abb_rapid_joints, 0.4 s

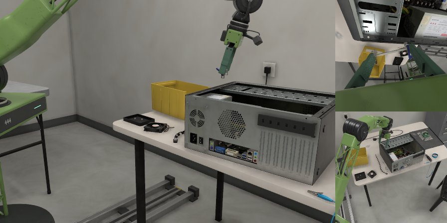R joints -4 45 75 4 74 15, 939 82 231, -26 5 -97, -21 -98 0, 89. Torso joints 560. Base. Camera 862 -1046 383, -11 96 -27, 99 11 0
MoveAbsJ [-4.2,45.1,75.0,4.3,74.5,14.8], vmax, fine, tool0;
g_MoveTo 89.2;
Set_torso [560.1];
Set_base [0.0,0.0,0.0];

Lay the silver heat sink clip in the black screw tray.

MoveAbsJ [-4.2,45.0,75.1,4.4,74.4,14.8], vmax, fine, tool0;
g_MoveTo 80.4;
Set_base [-40.3,-52.5,8.4];
